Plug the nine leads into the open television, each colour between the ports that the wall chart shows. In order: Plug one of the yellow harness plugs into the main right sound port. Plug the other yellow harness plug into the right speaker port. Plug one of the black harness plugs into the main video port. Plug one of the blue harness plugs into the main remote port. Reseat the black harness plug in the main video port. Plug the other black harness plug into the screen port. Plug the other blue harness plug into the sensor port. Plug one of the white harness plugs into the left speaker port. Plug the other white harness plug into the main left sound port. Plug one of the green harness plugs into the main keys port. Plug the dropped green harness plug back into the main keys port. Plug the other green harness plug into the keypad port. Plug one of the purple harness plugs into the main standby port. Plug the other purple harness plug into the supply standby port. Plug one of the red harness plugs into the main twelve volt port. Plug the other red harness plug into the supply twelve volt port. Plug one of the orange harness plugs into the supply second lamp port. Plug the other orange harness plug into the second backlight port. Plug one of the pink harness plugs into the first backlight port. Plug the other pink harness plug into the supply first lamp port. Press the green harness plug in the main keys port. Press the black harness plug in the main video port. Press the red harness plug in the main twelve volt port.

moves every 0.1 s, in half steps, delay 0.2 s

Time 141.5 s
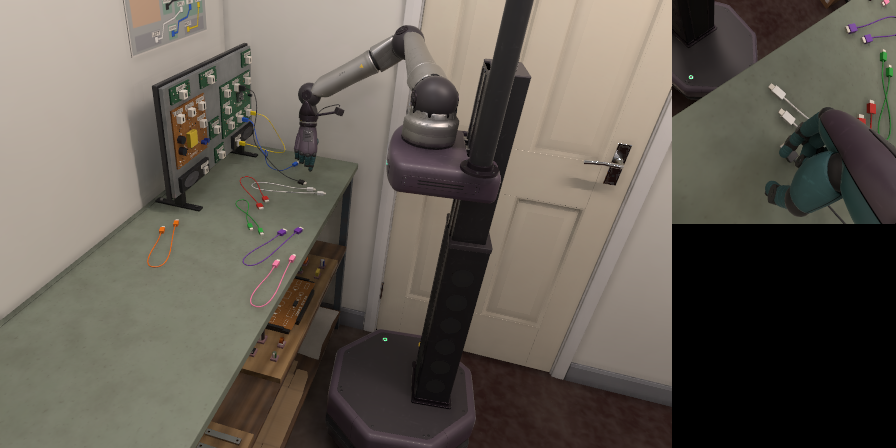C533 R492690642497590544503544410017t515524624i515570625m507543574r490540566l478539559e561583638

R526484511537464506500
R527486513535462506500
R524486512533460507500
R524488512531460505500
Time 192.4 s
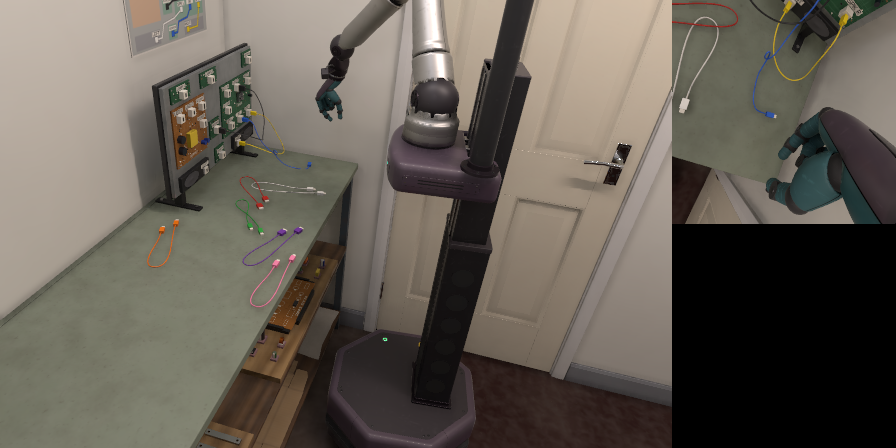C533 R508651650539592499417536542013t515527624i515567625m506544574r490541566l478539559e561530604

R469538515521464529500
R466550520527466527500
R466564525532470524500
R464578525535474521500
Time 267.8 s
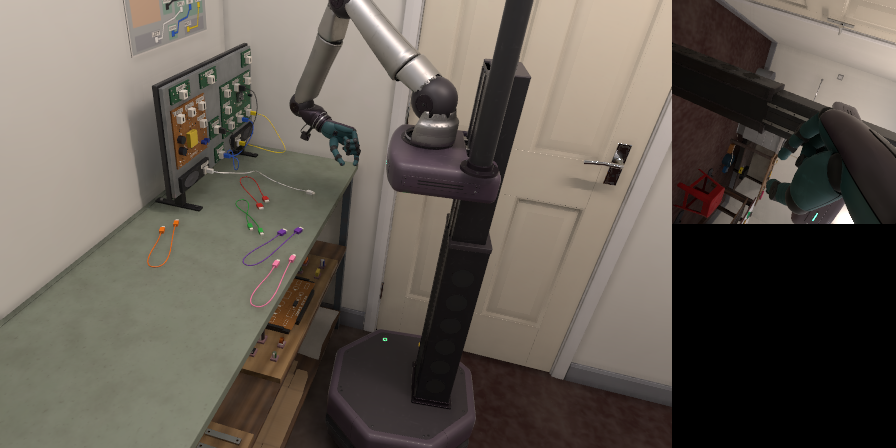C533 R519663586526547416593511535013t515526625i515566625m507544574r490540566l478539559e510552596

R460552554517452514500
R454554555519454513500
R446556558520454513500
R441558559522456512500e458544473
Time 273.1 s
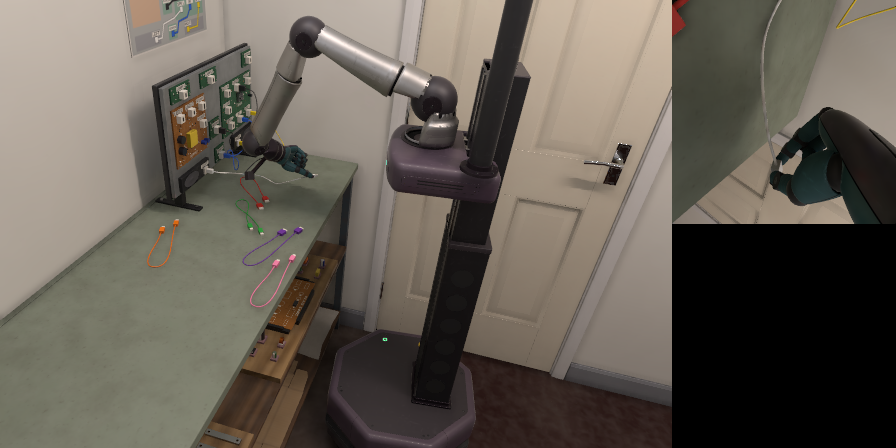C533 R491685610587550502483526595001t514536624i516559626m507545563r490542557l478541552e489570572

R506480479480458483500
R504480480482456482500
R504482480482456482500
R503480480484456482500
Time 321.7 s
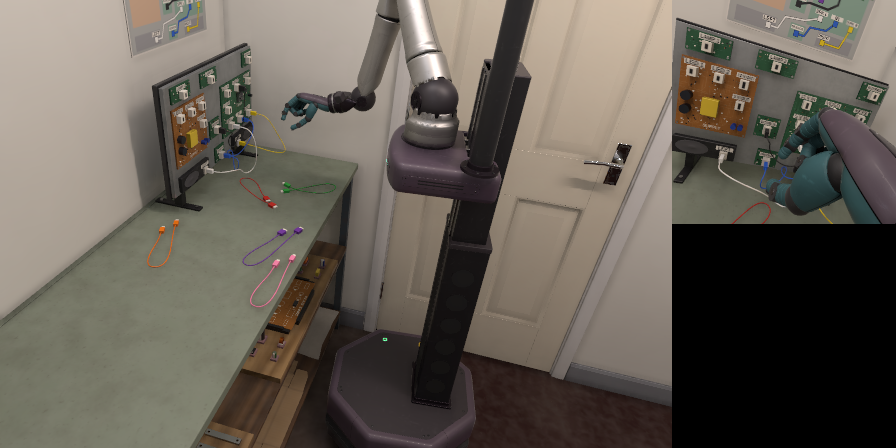C533 R474641612436575486427445539014t515526624i515567625m506543574r490540566l479539560e548534605

R504458484532460509500
R504464486532460509500
R504472486530462510500
R507478488529462508500
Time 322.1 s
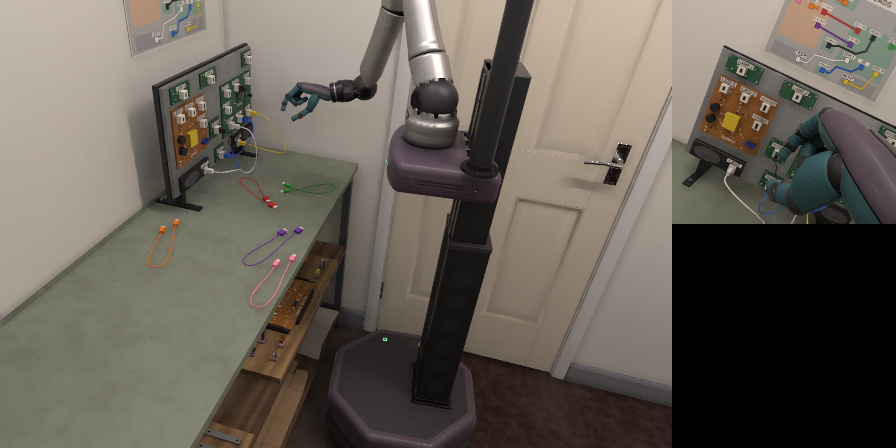C533 R474633610436575485424437512014t515526624i515567625m506543574r490540566l479539560e551530601

R507484488531462507500
R507490488531460507500e504502505
R505498488531460507500
R505506490529460508500
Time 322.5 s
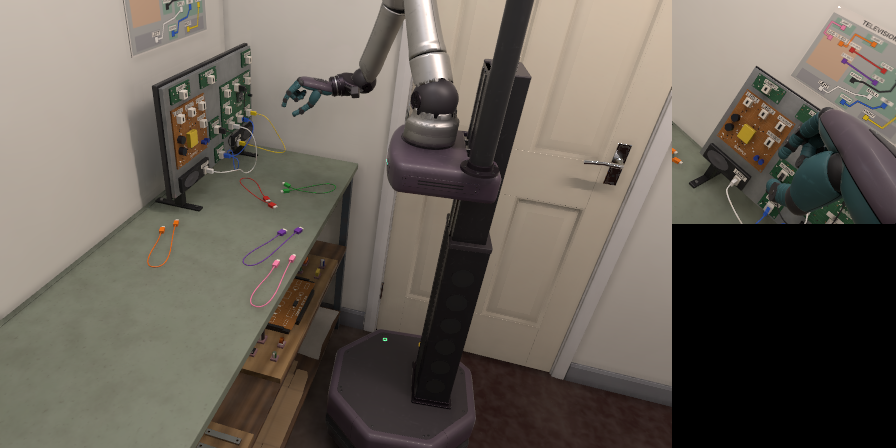C533 R475630608436575485427434484014t515526624i515567625m506543574r490540566l479539560e551529600

R506514492529460508500
R505520494531462507500
R505526494532462509500
R505532496532462509500
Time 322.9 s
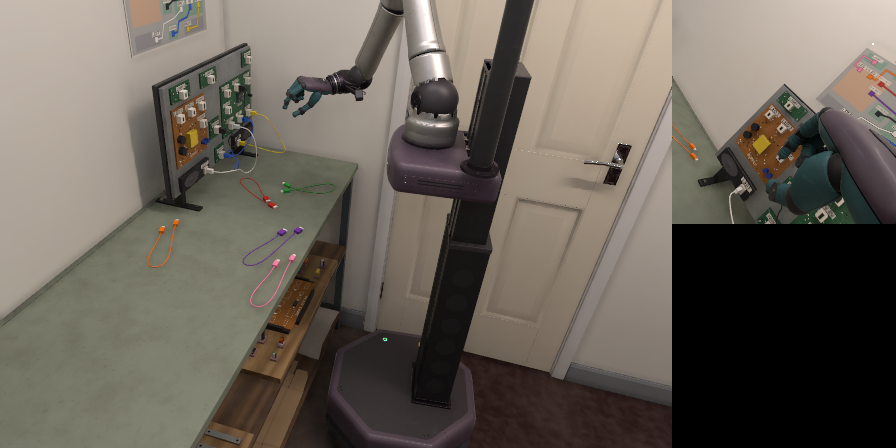C533 R475632606436575484436436457014t515526624i515567625m506543574r490540566l479539560e550531603

R506540498531460507500
R504546501531460507500
R502554501531460507500
R503560503531462507500
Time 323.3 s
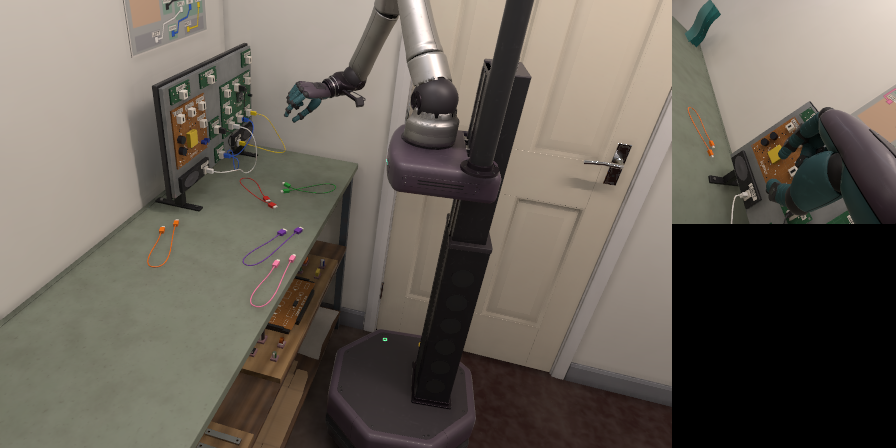C533 R476638606436575483451443434014t515526624i515567625m506543574r490540566l479539560e547535607

R502566506531462507500
R503572510531462507500
R502578512531460507500
R500584513531460507500e464558534
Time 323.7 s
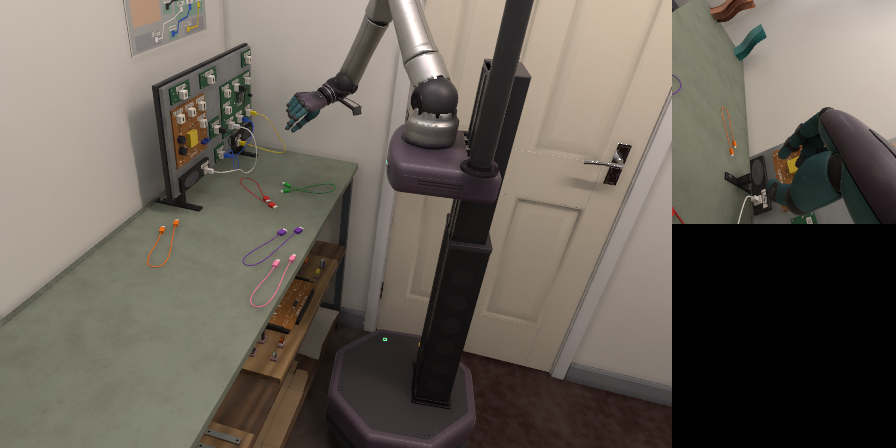C533 R476648607437575483469455416014t515526624i515567625m506543574r490540566l479539560e541542612

R498590515531462507500
R497596518531462507500
R496604520531462507500
R494610523531462507500
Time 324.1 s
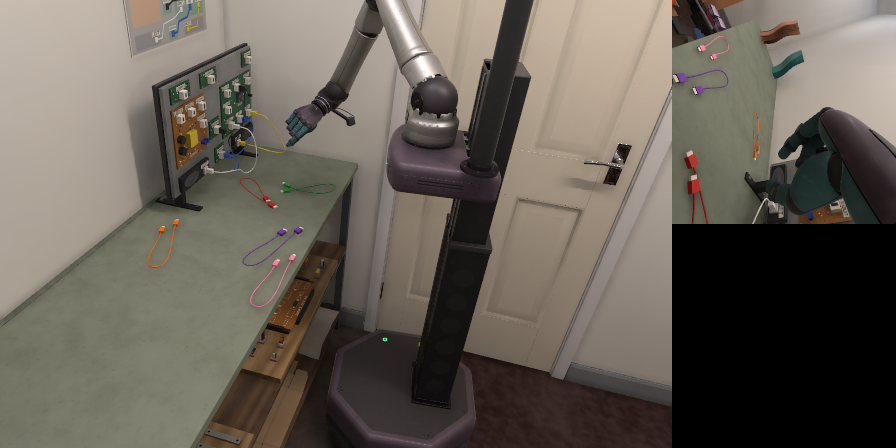C533 R475663610437576482490470405014t515526624i515567625m506543574r490540566l479539560e535552617

R493618527531462507500
R492620528531462507500e453588518
R491612526529468506500
R494594521523474506500
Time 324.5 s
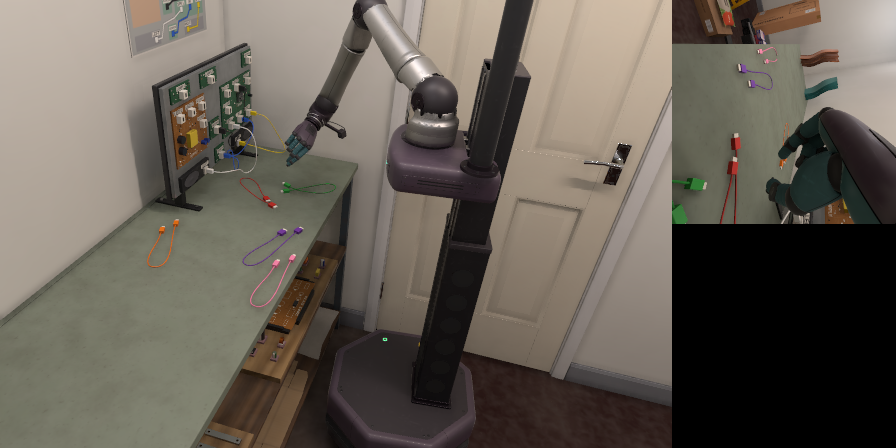C533 R474682614438576482513486402014t515526624i515567625m506543574r490540566l479539560e527566621

R495562512
R499530504507492502500
hold
R502500499
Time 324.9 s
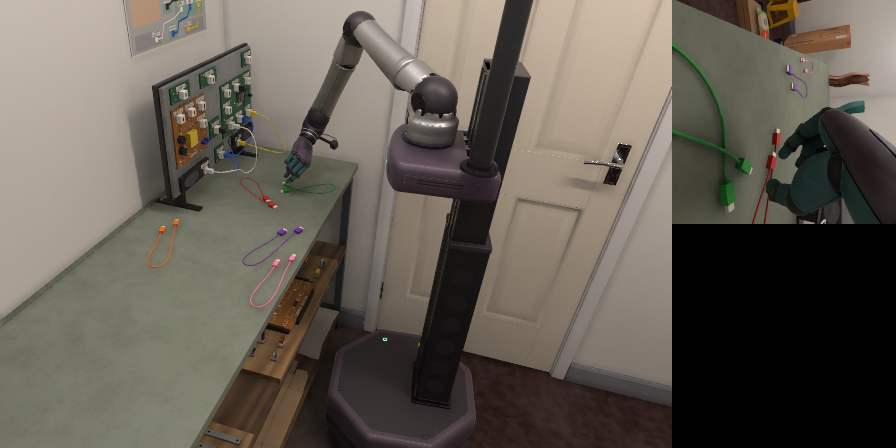C533 R473694617438576482524496403014t515526624i515567625m506543574r490540566l479539560e523576623

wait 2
R504514501497494511500
R507530502494486523500
R510544505491480532500
R508548506491478534500
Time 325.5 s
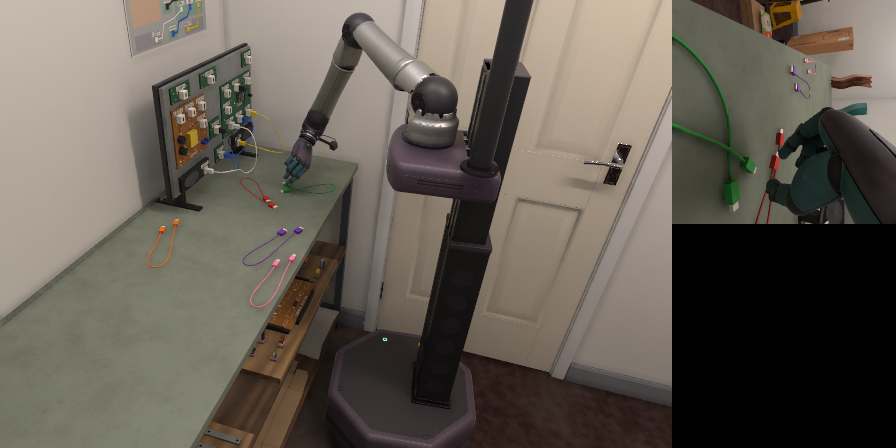C533 R473695617437575480526497403014t515526624i515567625m506543574r490540566l479539560e523579624

R507546504493484525500
R504540501t500504500i500495500
R501526498
R501514498i500495500
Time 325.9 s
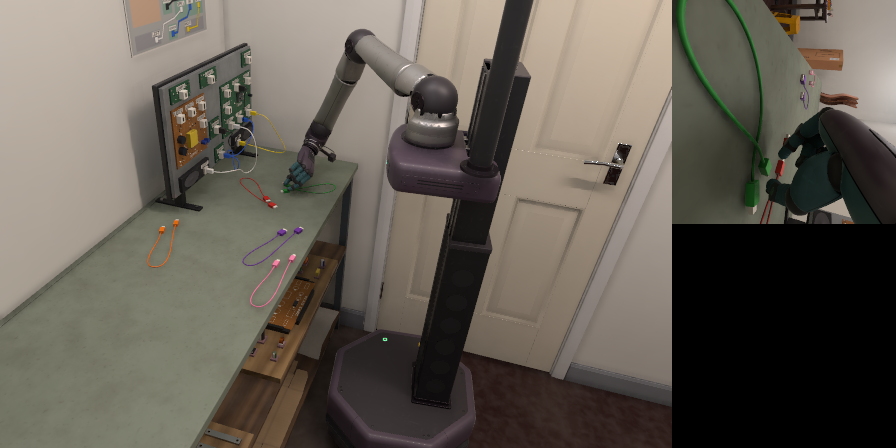C533 R474702618428563470537497407014t515526624i515567625m506543574r490540566l479539560e526591628

Rt501504500i500494500
Ri500495500
Rt503503501i501494500
Rt502504500i501492499
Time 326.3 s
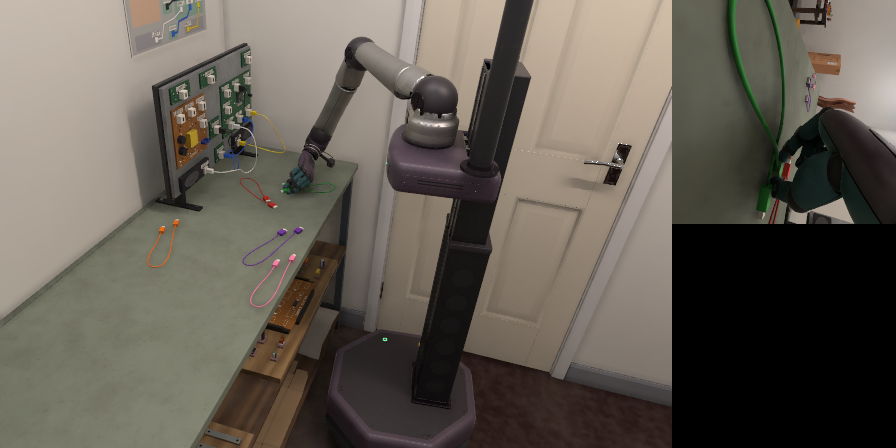C533 R474705618427561469537498407006t513531624i515562626m506543574r490540566l479539560e526593628

Rt502504500i501492499
Ri501491499
R500496500t502504499i502492498
R500486500t502509497i502488495m500500498r500500498l500500498e507486502
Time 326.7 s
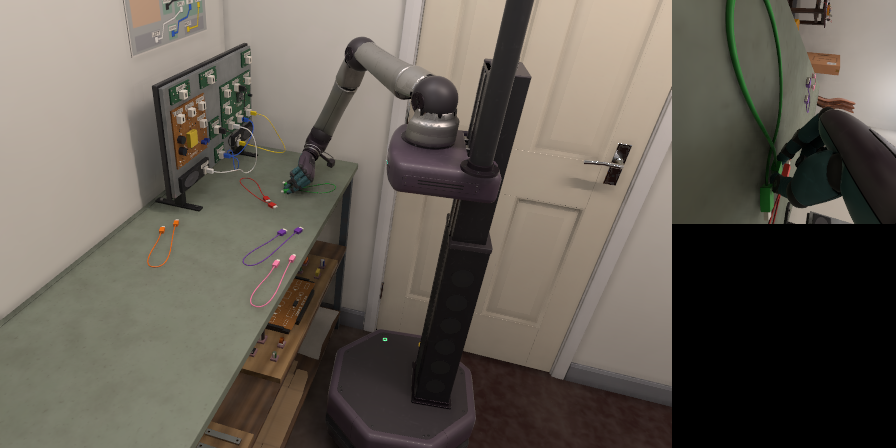C533 R474705617427561469538497407002t514534624i515560627m506543574r490540566l479539560e526593628

R500472500t502513496i503485494m500500497r500500497l501500497
R502460499t501512496i501489495m500500497
R504464499t501508498i501493498m500500497r500500497l501501497
Rt501506498i501494498m500500497r500500497
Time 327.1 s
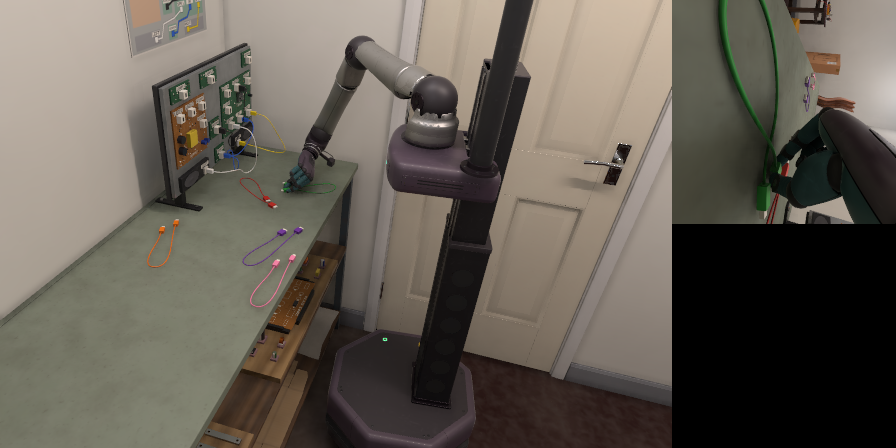C533 R473702618427562469537497407001t514534624i516557626m506543572r490540564l479539558e527590628

Rm500500497l500500498
Rm500500497r500501498l500500498
Rm500501498l500501498
hold
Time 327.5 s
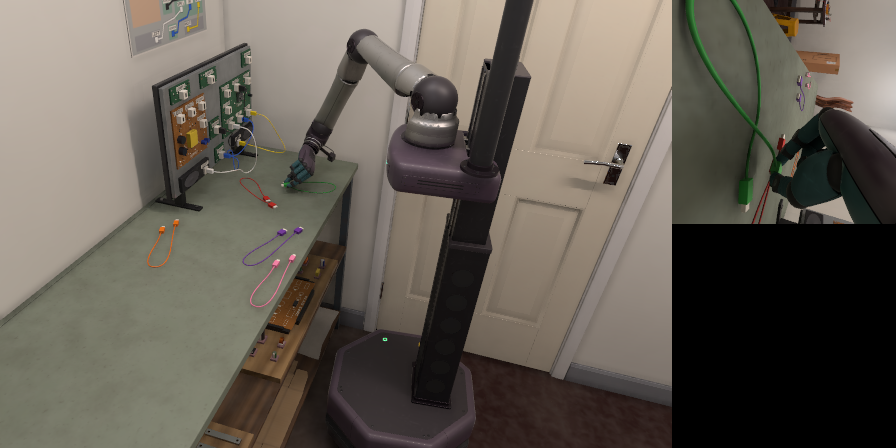C533 R474699618427562469537498407002t514534624i516558626m506543568r490540561l479540555e527588628

R501486504t501511497i501490497r500501499
R502462514t502513496i502487495m500500498r500501498l500500499
R507430529506502500500m500500497l500501498
R511400545514504498500t502513496r499501498
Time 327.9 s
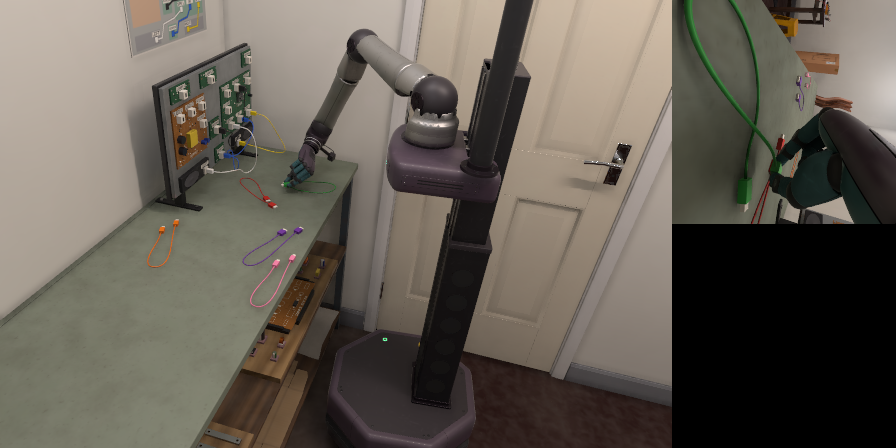C533 R474697618427562469537497407001t514534624i516557626m506544566r490542559l479541553e527586628

R514382554522506498500m500501498r499501498e528378475
R518372559528508496500
R520372561532510497500
R521370563537512497500
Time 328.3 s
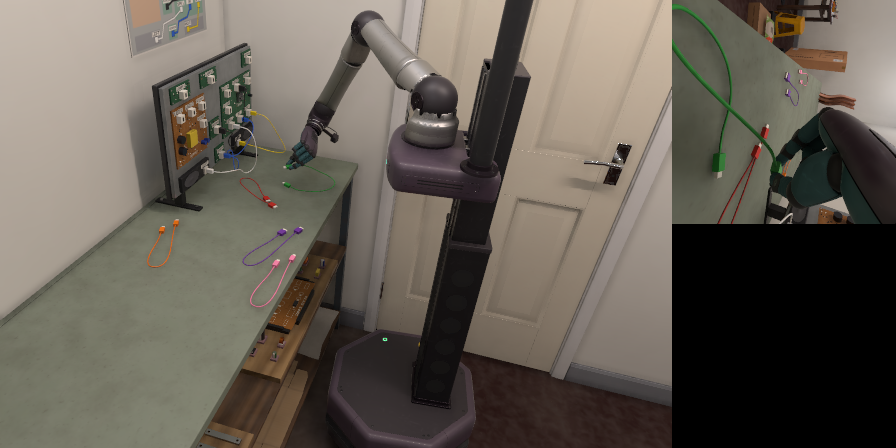C533 R475680627427565478535506406002t514534624i516557626m507545563r490543557l478542551e531569625

R519372563541512498500
R517372564543512498500e535384429
R517378564546512499500
R515382564548512498500
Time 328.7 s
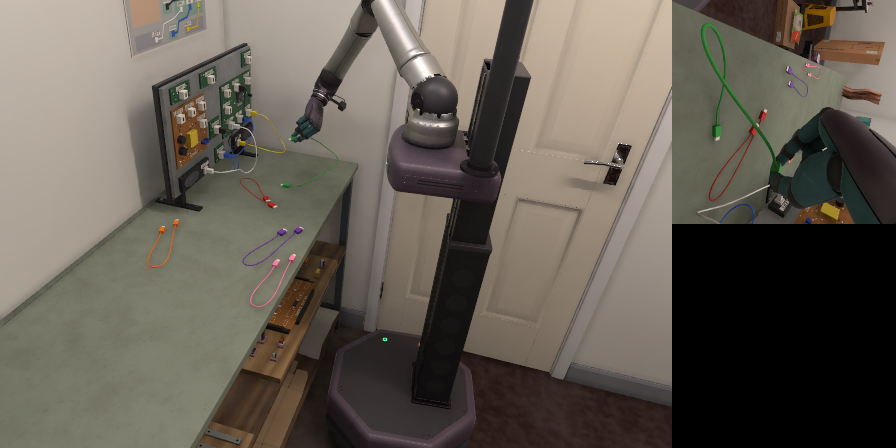C533 R479660638428569497529526408002t514534624i516557626m507545563r490543557l478542551e535548615

R513390563548512500500
R506398561548510500500
R501408558548512500500
R498416557549512502500
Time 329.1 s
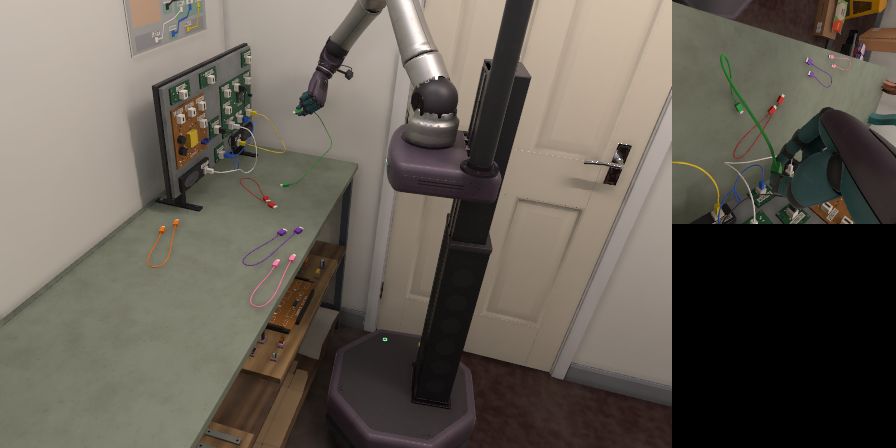C533 R480642650429567520523549416002t514534624i516557626m507545563r490543557l478542551e540534602

R493424554549512504500
R487434554549512504500
R480444552549512504500
R473456550549514504500
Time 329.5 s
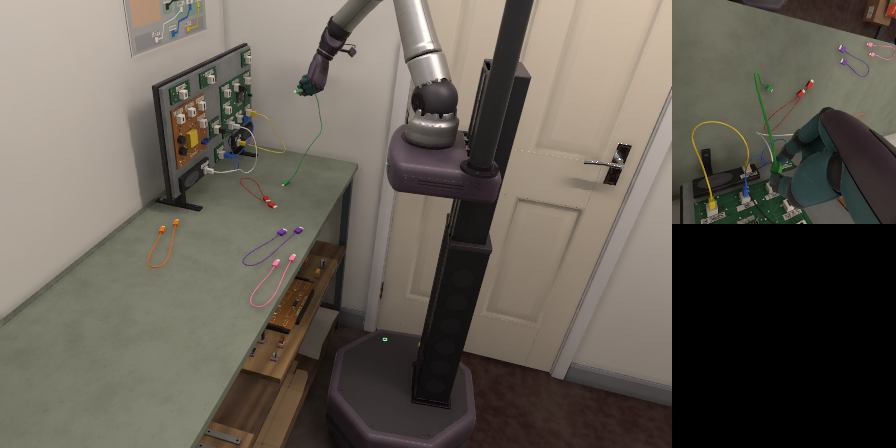C533 R479629660430558542517571431002t514534624i516557626m507545563r490543557l478542551e542527593

R464468548550514506500t503515495i502486495m500500499
R455482547550514508500t503517494i502484494
R442500544548514508500t503520493i503481493
R429518542547516511500t503522492i504478491
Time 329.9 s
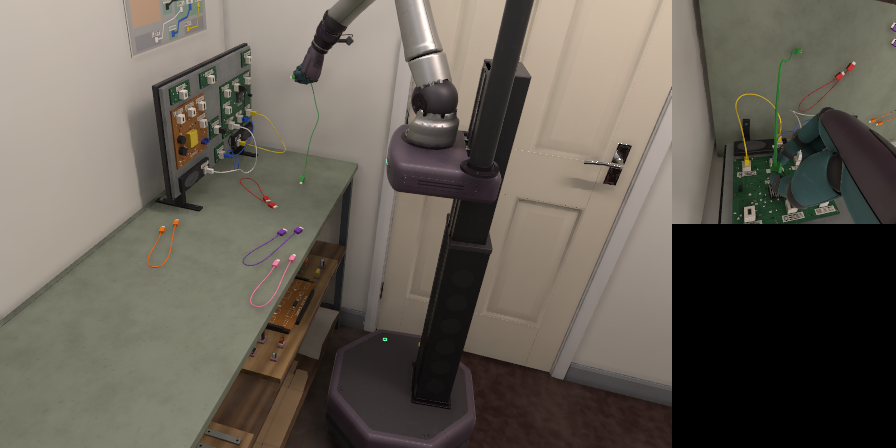C533 R474623669432542561511587452001t514535624i516557626m507545563r490543557l478542551e541525588

R417534537545516510500t504524490i505476489
R412544535543516510500t504526489i505473487
R410550529536514510500
R415552523530512510500
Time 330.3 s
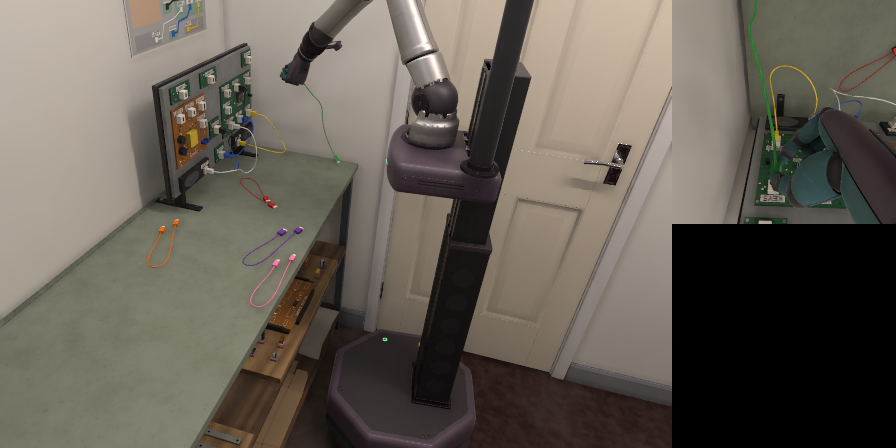C533 R462626677436521574503597475001t514536624i516557626m507545562r490543557l478542551e532530590

R424546518523510508500
R433540514516506506500
R440532509509504503500
R448522509
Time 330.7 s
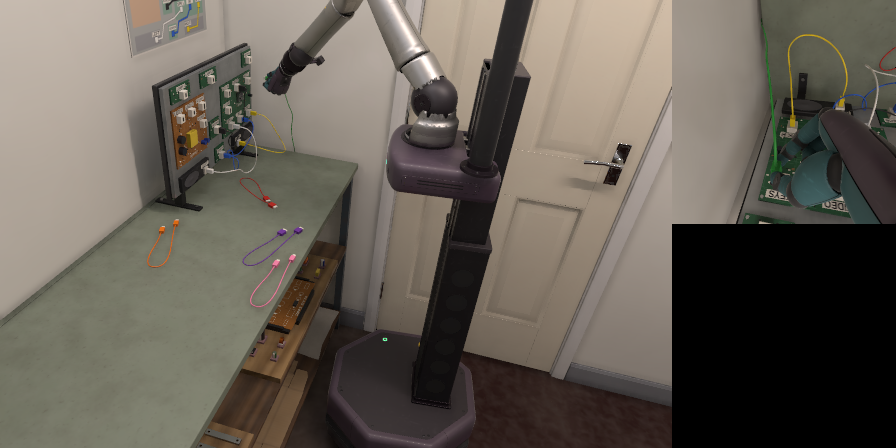C533 R448633681441507580497599490001t514536624i516557626m507545562r490543557l478542551e521540595

R462514507t503519493i503480492r500501499l500500499
Rt502512496i502487495
hold
hold
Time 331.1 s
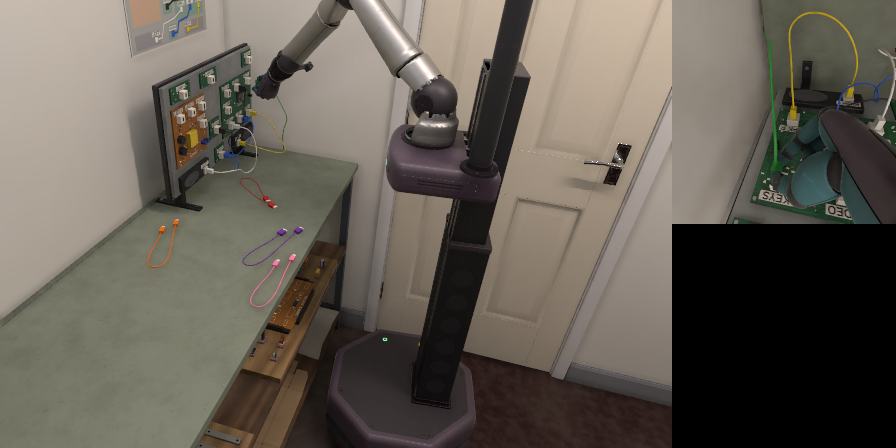C533 R441636682441505581497600491001t514535624i516557626m507545562r490543556l478542551e514546593

hold
hold
hold
hold
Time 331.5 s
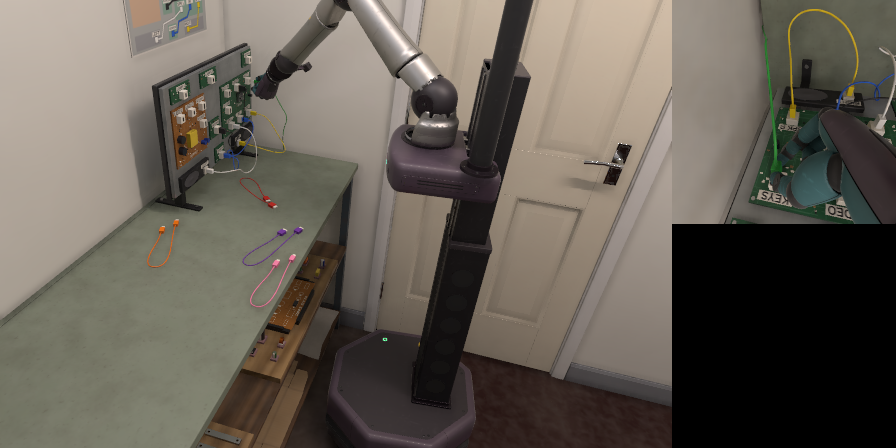C533 R441636683441505581497600491001t514535624i516558626m507545562r490543556l478542550e514546593

R496498501504498499500
R491500505508498498500
R489500505
R490500503
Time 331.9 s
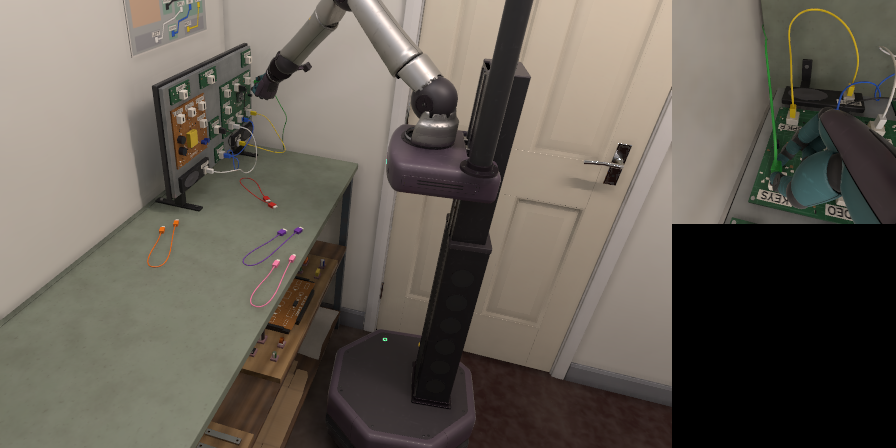C533 R440636683441504580497600493001t514535624i516558626m507545562r490543556l478542550e513546593

R492498500
R494498502
R494498502502498499500
R490498501501498498500
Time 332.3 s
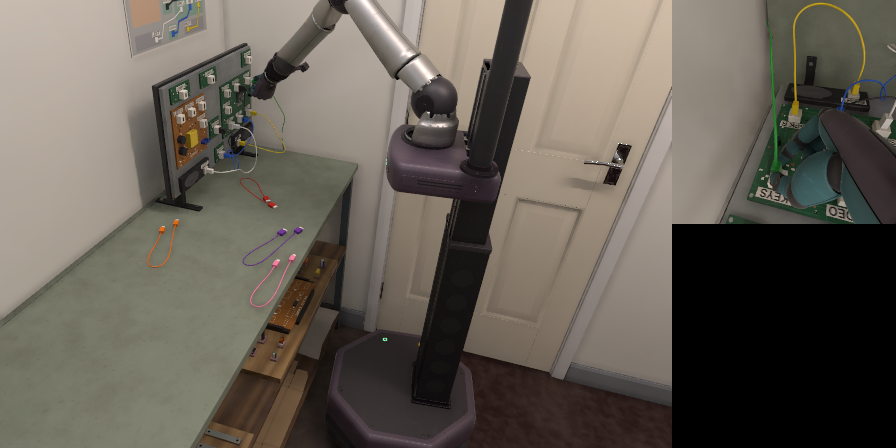C533 R439636684440503580498600495001t514535624i516558626m507545562r490543556l478542550e511548592

R488496502503498495500t502515495i503484494
R486496502502500493500t502517494i504481493
R486494502502500493500t501520493i504479492
R484494503503500495500t501522491i503476489
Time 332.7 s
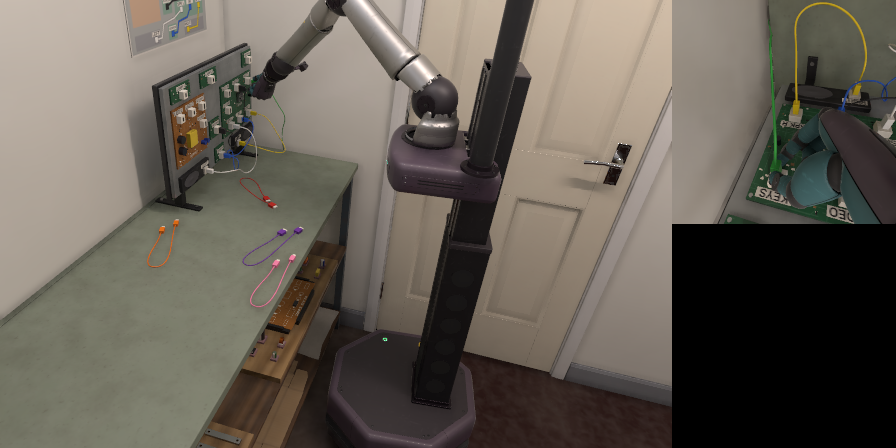C533 R438636684440504580500600495001t516535624i517558626m507545562r490543556l478542550e508549589

R487496504t500525490i500474488
Rt500527489i498474487
hold
hold
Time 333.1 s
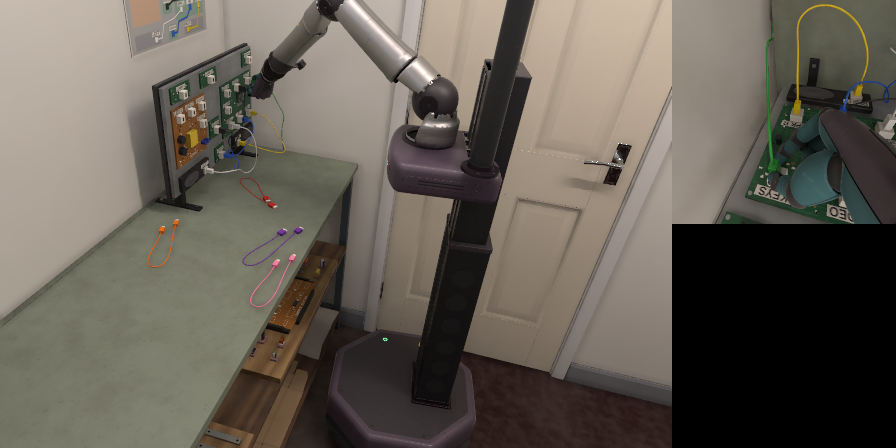C533 R437636684441505580503600496001t515535624i517557626m507545562r490543556l478542550e504551585

hold
R487498500500504500500
R485498498501510502500
R485498498
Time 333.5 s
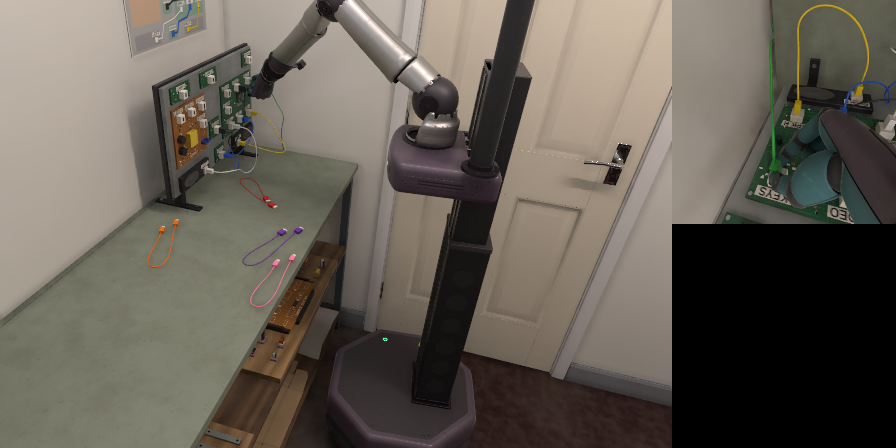C533 R437636684441505581503600496001t515535624i516557626m507545562r490543556l478542550e503552584

R489496497
R489496499
R488496502
hold
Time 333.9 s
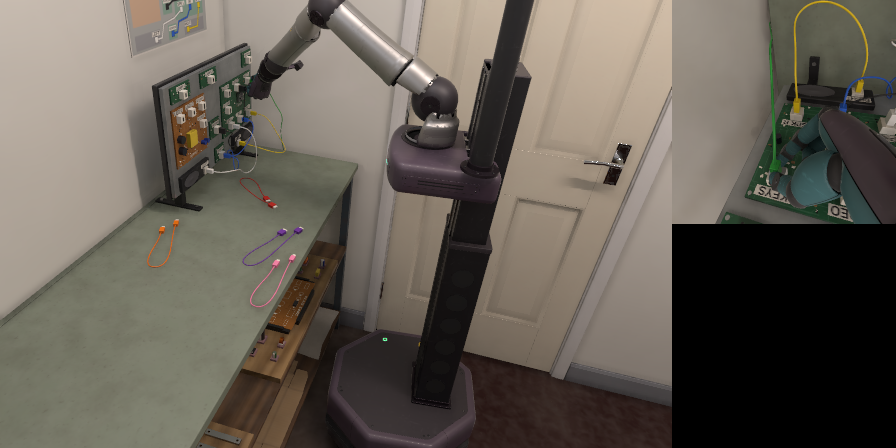C533 R436636684445504583502600496001t515535624i516556626m507545562r490543556l478542550e498555579

R485496500
hold
hold
hold
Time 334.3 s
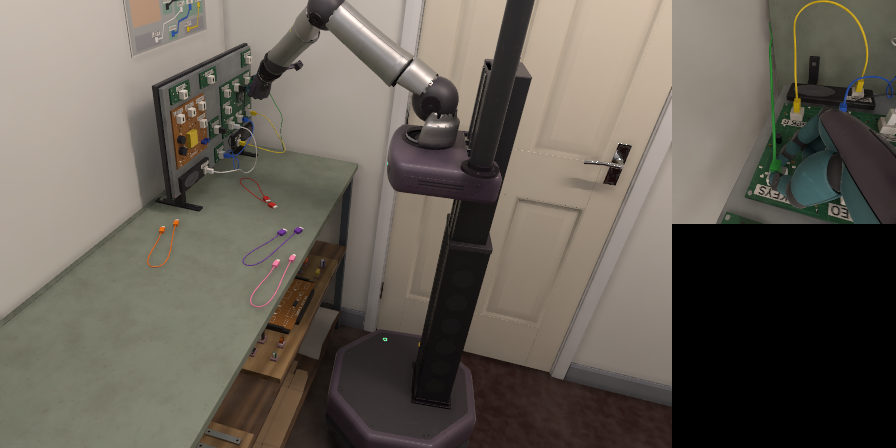C533 R436636684445504583502600496001t515535624i516556626m507545562r490543556l478542550e498556578

R496498501
R504498499
hold
R504498499t501520492i504480492
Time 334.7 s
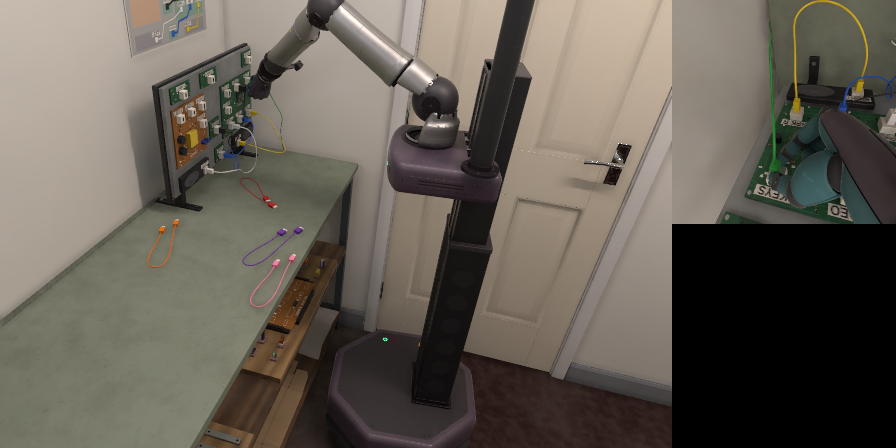C533 R436636684445504583502600496001t515535624i516556626m507545562r490543556l478542550e499555579

R500498500t500507498i501493498
R498498499t500499500i500501500
Rt501497500i500503500
Rt501495500i500505500
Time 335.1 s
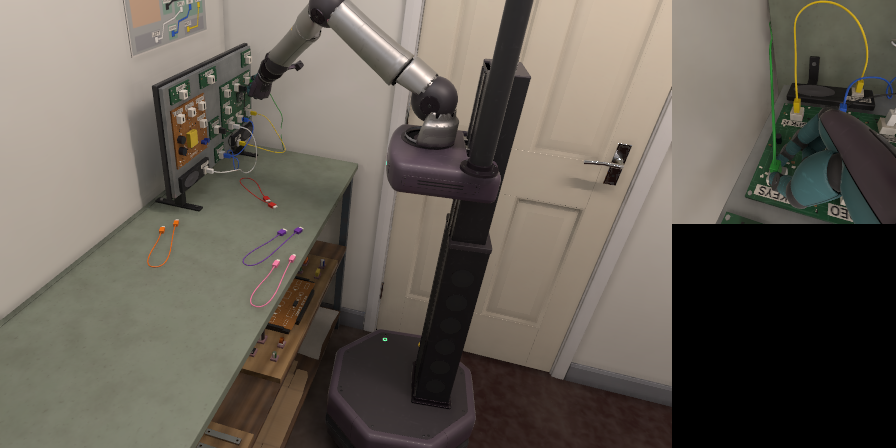C533 R436636684444504583502600496002t515534624i516558626m507545562r490543556l478542550e499554580

Rt500491500i499509499m500499505r500498503l500498504
R504498499t499493500m500499504r500499503l500499503
R508498493t499497500i499504499m500499508r500498507l501498506
R514498485t500501500i500501500m500500503r500499503l501499503
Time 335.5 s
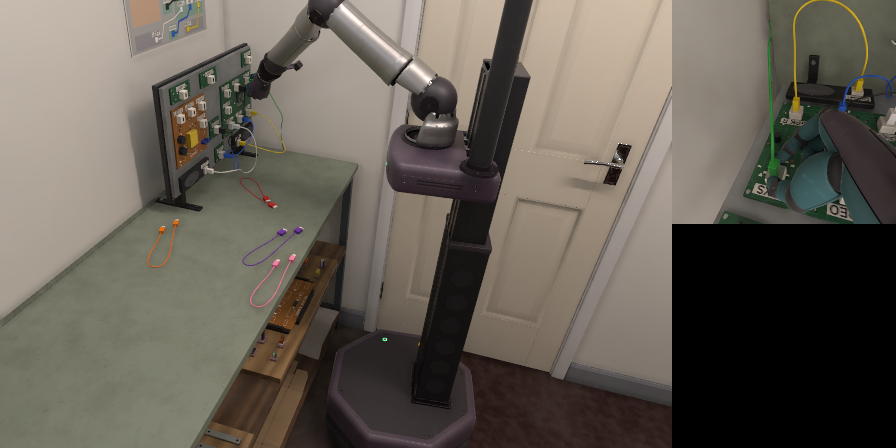C533 R436636684444504583502600496014t515526624i515566625m507544566r490542558l478540553e499555580

R527498471t500502500m500500502r500497504l501498503
R537496458m500500502r500499503l501499503
R547494446i500499500r500499503
R548494444
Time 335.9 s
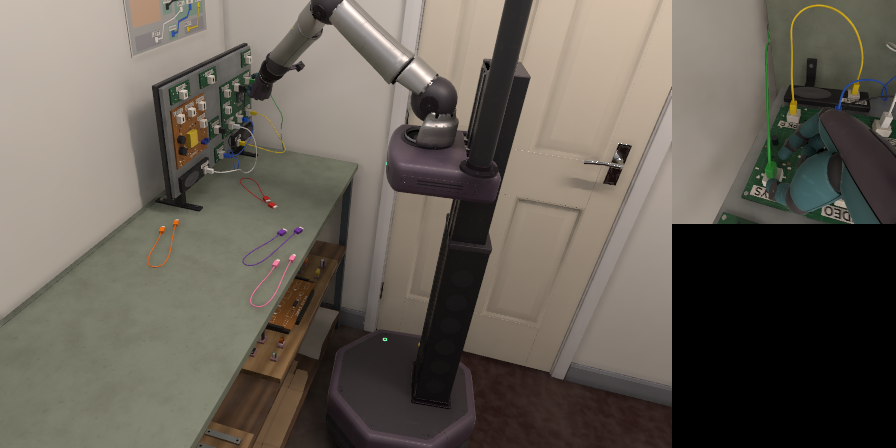C533 R439636680444504583502600496013t515527624i515567625m507544569r490540563l479539557e503550580

R535496456m500500502r500500502
R522498475m499500502l500501501
hold
Rm500500502
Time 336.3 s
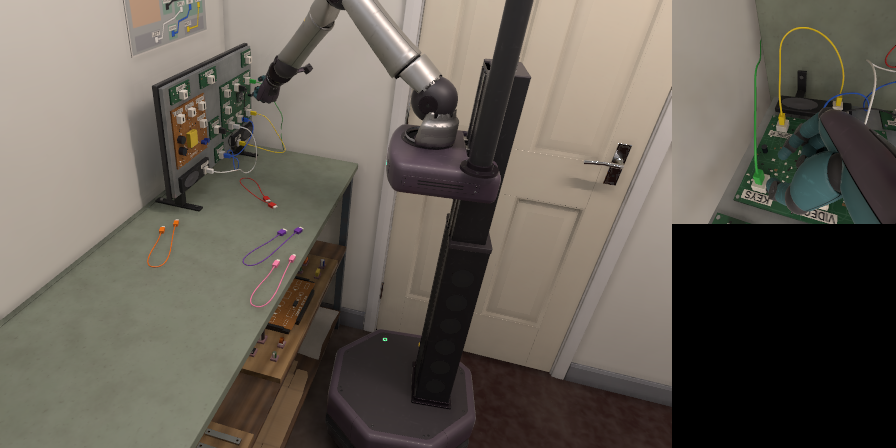C533 R445636673444504583502600496013t515527624i515566625m507544572r490540566l479539559e509543581

R502498499m500500502
hold
R512498490t500499500
R527496473
R550492450502500499500
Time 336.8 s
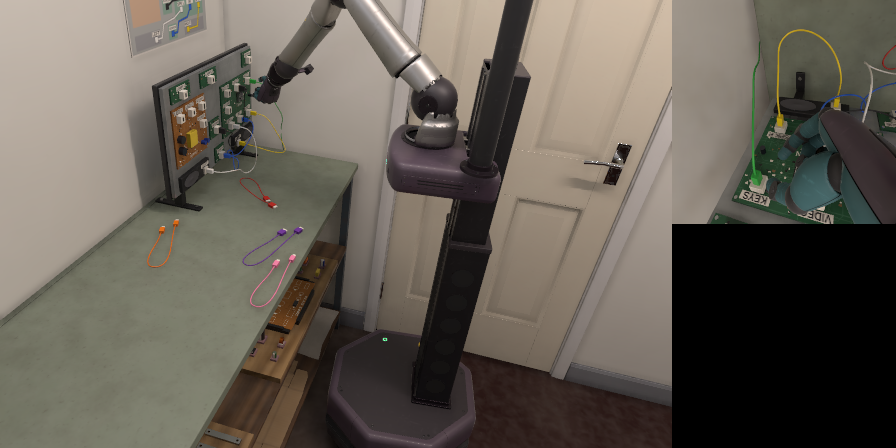C533 R445636672444504583502600496013t515527624i515566625m506543574r490540566l479539560e510542581

R569488425502498499500
R583484408502496501500
R591484400
R592484397502496501500
